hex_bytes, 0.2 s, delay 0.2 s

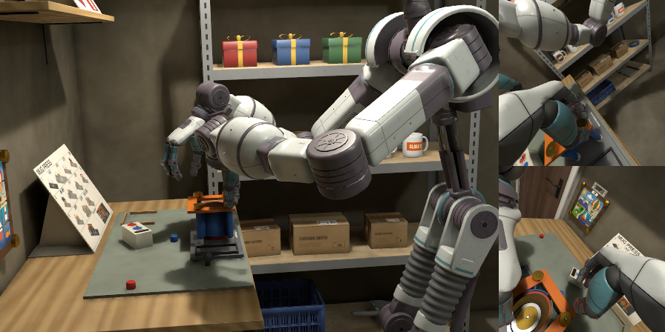R -209 404 1779, 0 100 0, -86 0 -51, 34, tips 21 31 153, 34 85 155, 9 85 155. L -72 474 1681, -1 100 4, -6 4 -100, 17, tips 22 -40 153, 34 -76 154, 9 -80 154. Base. Camera 623, -1 22 98, 100 3 0

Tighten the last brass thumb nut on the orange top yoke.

800800800800800800B758008008008008008008008008007F38047FF808814AF4FAF800800800800800800800800800800800800
